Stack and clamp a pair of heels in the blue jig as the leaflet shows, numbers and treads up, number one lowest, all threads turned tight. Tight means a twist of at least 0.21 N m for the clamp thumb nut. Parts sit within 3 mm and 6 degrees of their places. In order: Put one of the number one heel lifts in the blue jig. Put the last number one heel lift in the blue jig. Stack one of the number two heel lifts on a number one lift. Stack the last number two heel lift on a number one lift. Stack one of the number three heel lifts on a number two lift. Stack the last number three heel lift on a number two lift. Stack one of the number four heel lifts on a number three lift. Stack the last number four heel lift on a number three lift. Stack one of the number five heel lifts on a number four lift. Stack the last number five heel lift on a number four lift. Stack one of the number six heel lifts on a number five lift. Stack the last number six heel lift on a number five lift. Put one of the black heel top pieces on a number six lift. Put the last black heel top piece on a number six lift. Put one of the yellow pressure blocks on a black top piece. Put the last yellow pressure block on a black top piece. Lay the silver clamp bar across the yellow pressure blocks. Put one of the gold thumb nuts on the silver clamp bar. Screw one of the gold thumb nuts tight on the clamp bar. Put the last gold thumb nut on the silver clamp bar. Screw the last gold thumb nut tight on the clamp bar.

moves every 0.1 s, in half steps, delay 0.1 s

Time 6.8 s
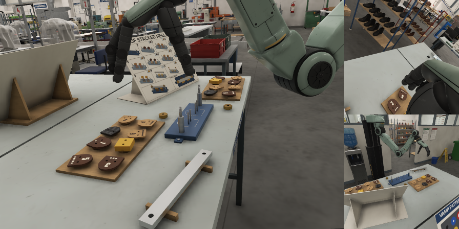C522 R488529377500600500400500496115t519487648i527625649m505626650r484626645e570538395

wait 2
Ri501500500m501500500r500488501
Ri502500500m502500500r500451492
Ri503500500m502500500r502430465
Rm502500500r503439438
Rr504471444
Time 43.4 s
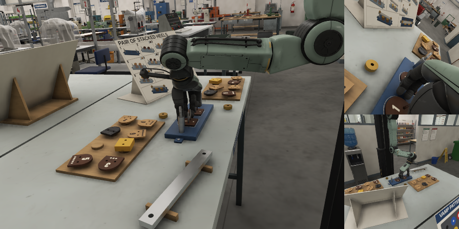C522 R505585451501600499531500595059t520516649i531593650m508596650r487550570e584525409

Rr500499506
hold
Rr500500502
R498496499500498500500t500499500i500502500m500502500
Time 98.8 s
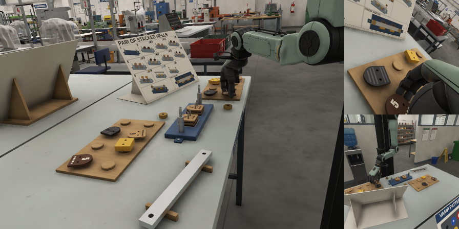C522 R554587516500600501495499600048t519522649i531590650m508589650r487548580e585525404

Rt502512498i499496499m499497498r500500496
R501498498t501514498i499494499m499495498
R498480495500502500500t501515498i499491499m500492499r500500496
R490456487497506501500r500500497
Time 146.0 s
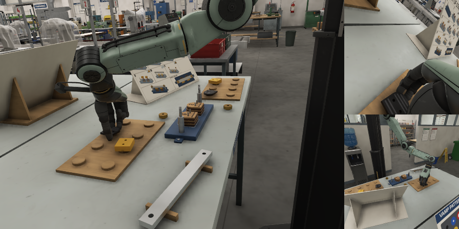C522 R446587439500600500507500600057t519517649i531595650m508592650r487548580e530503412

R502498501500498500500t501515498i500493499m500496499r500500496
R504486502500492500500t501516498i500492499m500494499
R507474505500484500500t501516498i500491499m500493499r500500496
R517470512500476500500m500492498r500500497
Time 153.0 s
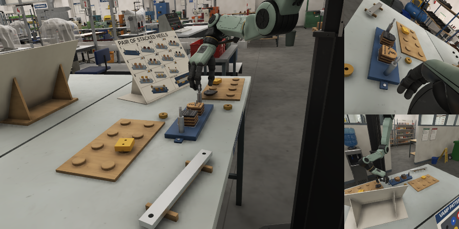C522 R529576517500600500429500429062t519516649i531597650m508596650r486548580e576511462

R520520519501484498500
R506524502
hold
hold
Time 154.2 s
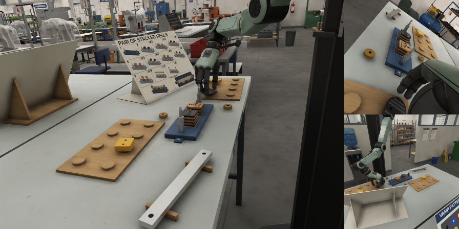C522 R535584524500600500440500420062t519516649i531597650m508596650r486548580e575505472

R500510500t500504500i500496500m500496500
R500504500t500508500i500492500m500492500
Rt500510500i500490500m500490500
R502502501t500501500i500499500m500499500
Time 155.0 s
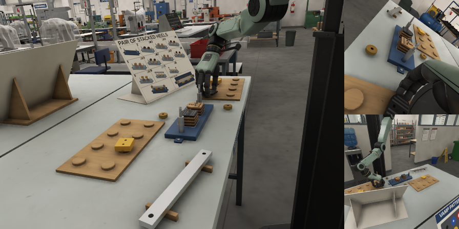C522 R535587524500600500440500420049t520522648i531591650m508591649r486548577e574504473

R491470490500514500500t501515498i499492499m500491499r500500497
R478466475500526500500r500500497
R463472460500536500500r500501497
R448476449500542500500r500501497
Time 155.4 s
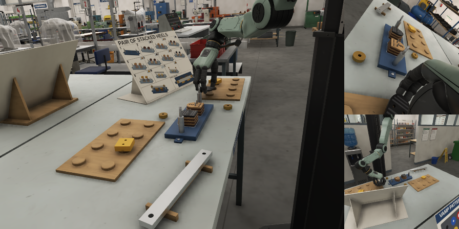C522 R531581520501600500429501430048t520522649i531590650m508590650r486548573e576509467

R430480439499552502500
R419482430499558502500r500501497
R419476426499558502500
R426468424501554503500
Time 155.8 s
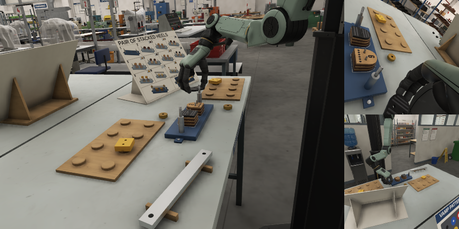C522 R516576507501600500407501464048t520522649i531590650m508590650r486550570e578518448

R453460423501550503500r500501498
R482456420499546502500
R505460417499542502500
R524470410499542502500
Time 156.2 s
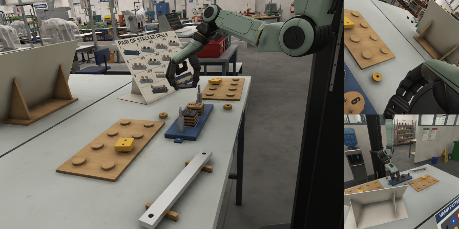C522 R507567490501600500400501500048t520522649i531590650m508590650r486551568e584523428

R533488414499540502500
R529522432499534502500
R522548455500526500500
R511550479500514500500
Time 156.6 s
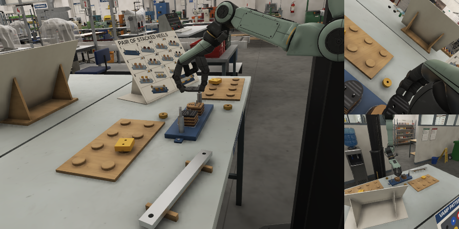C522 R513568473500600500404500528048t520522649i531590650m508590650r486551567e599524408

R502536494500506500500
R500516500
hold
hold
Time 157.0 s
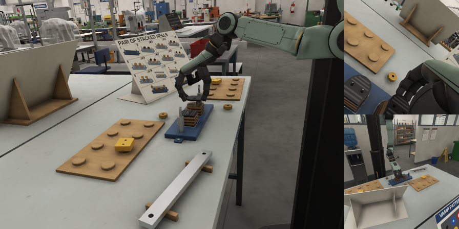C522 R514574471501600500406501533048t520522649i531590650m508590650r486551567e603524404

hold
R502504501
R502508501
R500510500500498500500
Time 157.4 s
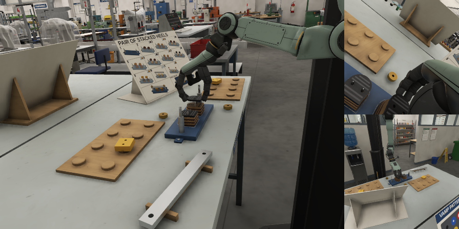C522 R514575471501600500405501533048t520522649i531590650m508590650r486551567e603524404

R500510500
R500510500
R500512500
R500512500
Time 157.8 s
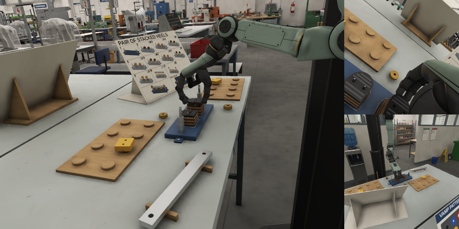C522 R514577471501600500405501532048t520522649i531590650m508590650r486551567e603524404

R500512500
R500510500
R500506500t500511498i499494499m500494498r500501500
Rt500504500i500498500m500498500r500501500
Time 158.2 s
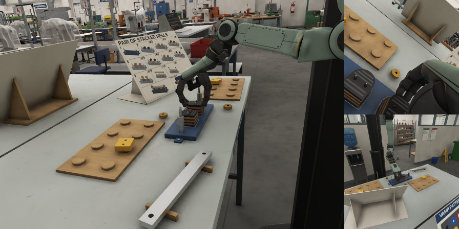C522 R514580472501600500405500532048t520522649i531590650m508589650r486551567e603524404

Rt500499500i500501500m500501500r500499500
Rr500499500
Ri500501500m500501500
Rt500499500i500501500m500501500
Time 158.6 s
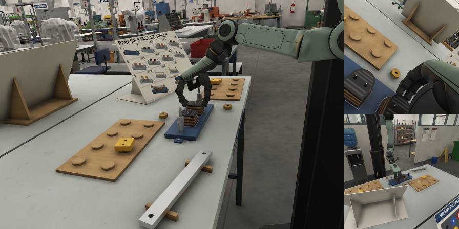C522 R514580472501600500405500532052t520520649i531591650m508591650r486551567e603524404

Rt500497500i500503500m500503500
Rt500496500i500504500m500504500
Rt500497500i500503500r500500501
Rt500499500i500501500m500501500r500499506
Rt500501500
Ri500499500r500499507
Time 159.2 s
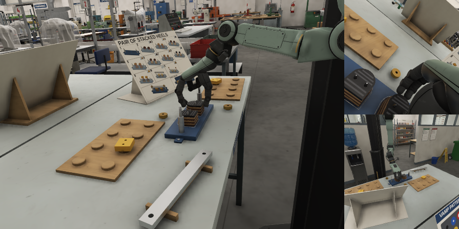C522 R514580472501600500405501532059t519517649i531595650m508595650r486550569e603524404

Rr500499506
Rr500499506
hold
R502498501500502500500t500502500i500498500m500498500
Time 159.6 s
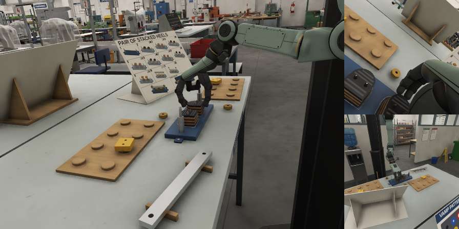C522 R514580472501600500405501532058t520518649i531594650m508595650r486549578e603524404

R504482511500514500500i500499500
R509466525500528500500t500507499i499496500m500496499r500500498
R520466550500542500500t500501500i500499500m500499500r501500500
R528474575500552500500t500505499i500497499m500497499r500500499
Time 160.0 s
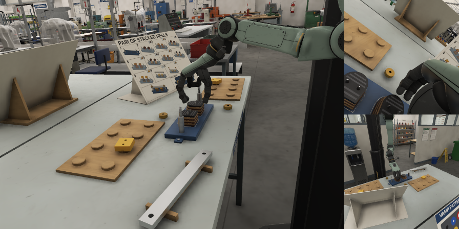C522 R515576474500600500409500542053t520520649i531593650m508593650r486549579e603524404

R532486592500558500500t500498500i500501500m499500500r500500501
R535494600501562498500i500501500
R536500603501562498500r500500501
R538500604503562499500m500501500
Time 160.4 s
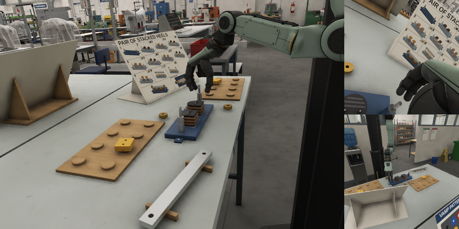C522 R524572496500600499440501580051t520521648i531592650m508591650r487548579e597525409

R538502604503562499500
R538504604501562498500
R540504604502562496500
R537502605503562497500
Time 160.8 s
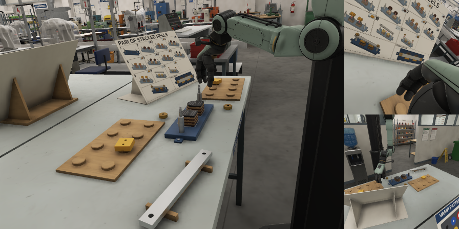C522 R531573516499600498478501598052t520521648i531592650m508592650r487548580e591525418

R536500609502562496500
R537496612501562498500
R535494611501560498500
R533496606502558496500
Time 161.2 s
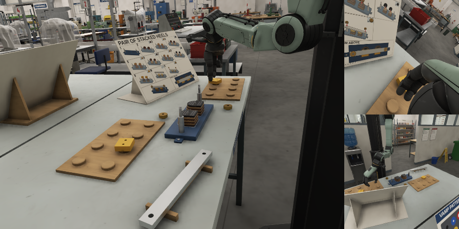C522 R540573543499600499531502595052t520521648i531592650m508592650r487548580e577520442

R528502593502552496500
R520510574503546499500
R515516546503536499500
R508520521501524498500
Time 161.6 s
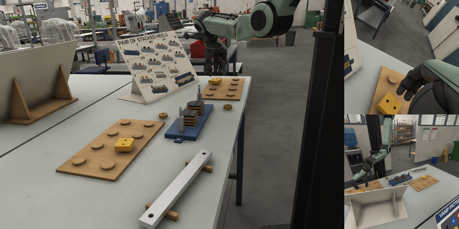C522 R546574561499600499562501579052t520521648i531592650m508592650r487548580e571512458

R503514508501512498500
hold
hold
hold
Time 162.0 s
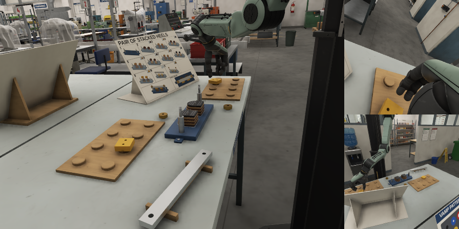C522 R547576564500600500570500571052t520521648i531592650m508592650r487548580e568509463

R501514498
R501524498
R500528500
R499526502
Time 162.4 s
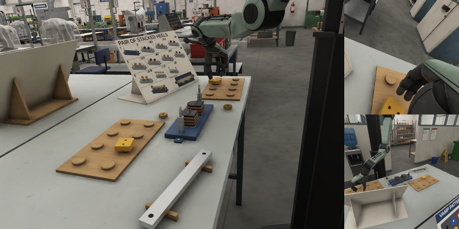C522 R547579563500600500570500571052t520521648i531592650m508592650r487548580e568509463

R500522500
R500516500t500501500i500499500m500499500
Rt500505500i500495500m500495500
R500502500t500508500i500492500m500492500
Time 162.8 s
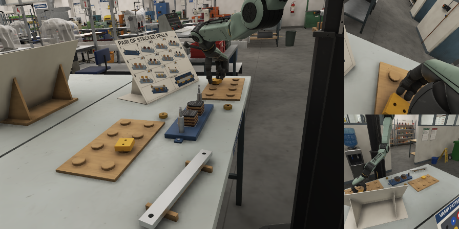C522 R547584564500600500570500571052t520521648i531592650m508592650r487548580e567508465

R500502500t500511500i500490500m501490500
Rt499500500i500501500m501500500
Rt500505499i500499499m500499499r500500499
Rt501511498i499497499m499497498r500500496
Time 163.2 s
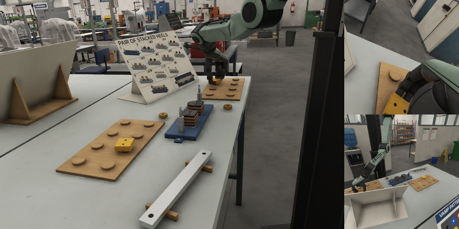C522 R547585564500600500570500571042t519525649i531586650m509586650r487548580e567508465

R499498497500498500500t502514497i499494499m499494498
R497480492500488500500r500500496
R495464482500480500500t501513497i499492498m500492498r500500497
R490462463500472500500r500500497
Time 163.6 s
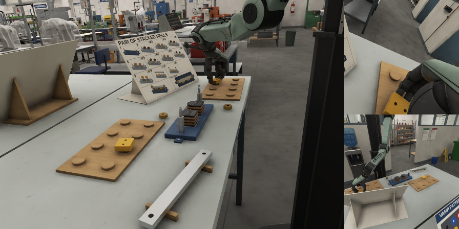C522 R546583563500600500567500574040t520528648i530586650m508586649r487549576e568509463

R484464445500464500500i500492499r500501497
R481466437500462500500r500501497
R476470424500456500500
R471476411497450501500t500514498r500501497
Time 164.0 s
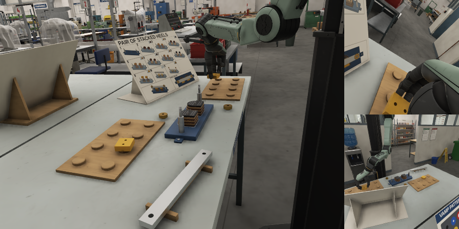C522 R543575553500600500547500588039t520527648i531585650m508585649r487549572e574517448

R470478398497444501500
R468476388500440500500
R467478385499438502500t501514497r500501498
R467480385497436501500
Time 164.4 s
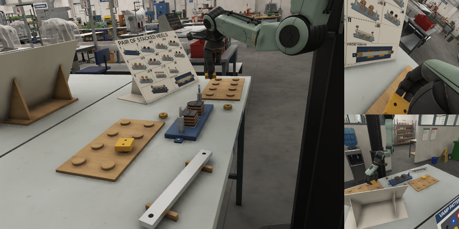C522 R536569531501600500506500600039t519527649i531585650m508585649r486550569e584523428

R466482387497436501500
R465482389497436501500
R465484389497436501500
R461486389497436501500
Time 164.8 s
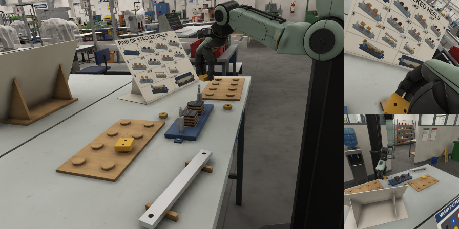C522 R529565506501600501459500591039t520527648i531585650m508585649r486551567e595525412

R460492391497436501500
R460500396497436501500
R463516410497442501500
R469534430497448503500
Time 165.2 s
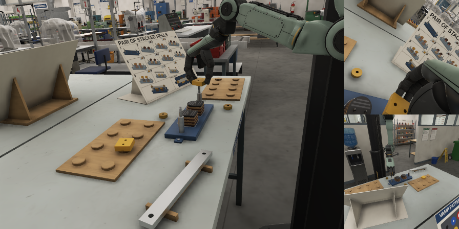C522 R519563479501600501418500557039t520527648i531585650m508585649r486551567e603524404

R480542456497462503500
R490542478497476501500
R498530490497488501500
R501512498
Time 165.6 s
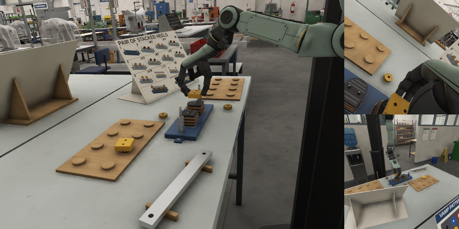C522 R515571471501600501406500535039t520527648i531585650m508585649r486551567e604524403

hold
hold
R500504500
R500506500
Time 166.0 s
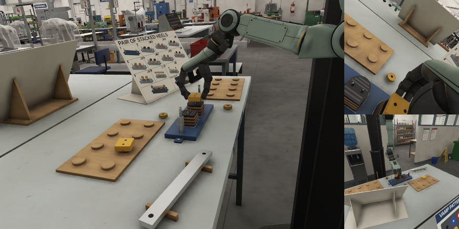C522 R515572471500600500406500534039t520527648i531585650m508585649r486551567e604524403

R500508500
R500510500
R500512500
R500510500
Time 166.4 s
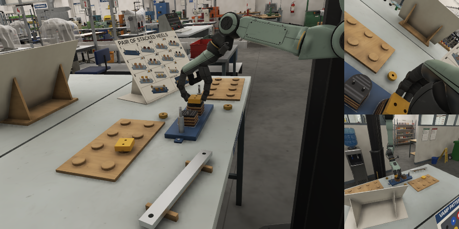C522 R515575471500600500406500534039t520527648i531585650m508585649r486551567e604524403

R500506500t502514497
hold
R500502500
R500504500t501511498i499495499m500495499
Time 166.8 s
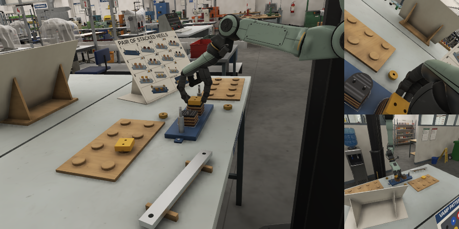C522 R515576471500600500406500534039t520527649i531585650m508585649r486551567e604524403

Rt500504500i500498500m500498500
Rt500499500i500501500m500501500
hold
Rt500499500i500501500m500501500
Ri500501500m500501500
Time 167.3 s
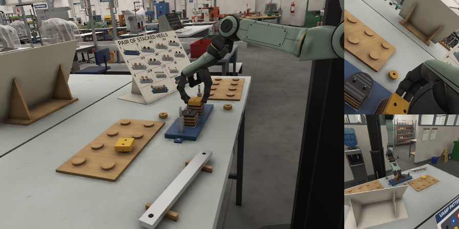C522 R515576471500600500406500534043t520525649i531587650m508587650r486551567e604524403

Rt500497500i500503500m500503500
Ri500503500
Rr500500501
Rr500498506
Rr500499506
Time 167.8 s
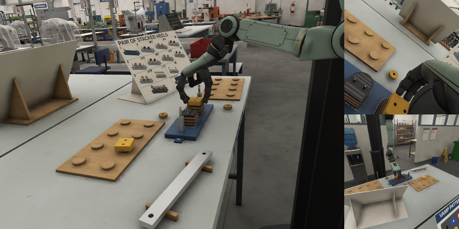C522 R515576471500600500406500534048t520522649i531590650m508590650r486551568e604524403

Rr500499506
Rr500499506
Rm500501500r500499506
hold
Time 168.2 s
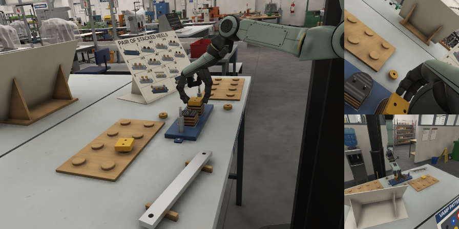C522 R515576471500600500406500534049t520522649i531590650m508590650r487549576e604524403

R499496497t500498500i500502500m500502500
R493478491m500501500
R483462479500502500500
R462468457500504500500
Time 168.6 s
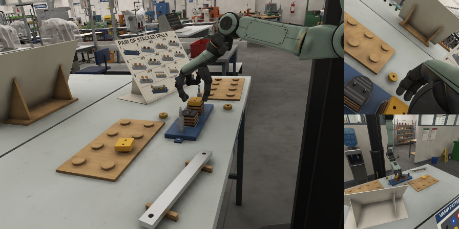C522 R514573470500600500406500534052t520521649i531592650m508592650r487549579e604523403

R443482436500504500500
R432492425500500500500
R426500418498494499500
R423504417497484501500
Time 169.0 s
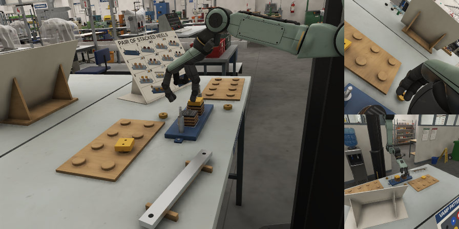C522 R501569455501600501406501535052t520521649i531592650m508592650r487549579e606524407

R422502414499476502500
R420500413499472502500
R417500414497474501500
R415502415497482501500
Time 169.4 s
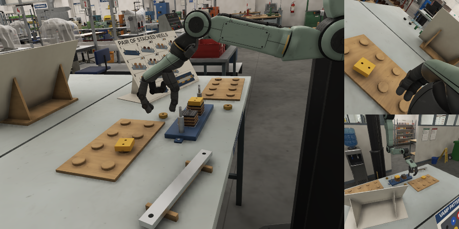C522 R483570436501600501402501518052t520521649i531592650m508592650r487549579e598525413

R415504415497490501500
R424510424
R434516437
R452524455
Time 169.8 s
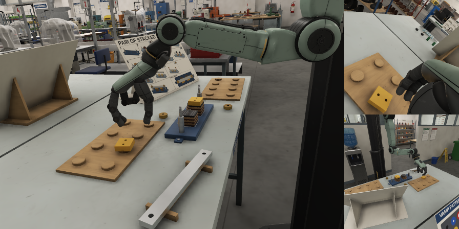C522 R466572419501600501401501512052t520521649i531592650m508592650r487549579e583524415

R472528475
R490522489
hold
R499502502
